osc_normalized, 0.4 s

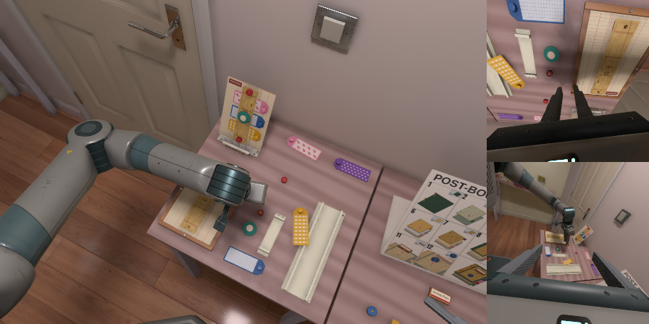R 460 -293 1117, 25 89 -38, 95 -16 26, 128. L 603 109 840, 33 8 -94, -38 92 -6, 27. Base. Camera 309 -94 1735, 36 26 -89, 59 -81 0

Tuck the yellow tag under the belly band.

[0.001, -0.002, -0.001, 0.000, 0.000, 0.000, -1.00, 0.219, -0.478, -0.007, -0.084, -0.012, 0.256, 0.58, 0.000, 0.000, 0.000]
